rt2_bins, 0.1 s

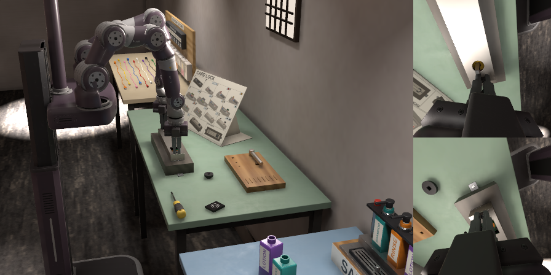R 384 -92 90, 1 3 -100, -97 25 0, 8. L 384 195 91, -1 0 -100, -90 43 1, 8. Base. Camera 19 -2016 938, 23 90 -38, 97 -25 0

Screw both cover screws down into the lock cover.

0 128 128 128 128 130 83 236 128 128 128 128 128 83 236 128 128 128
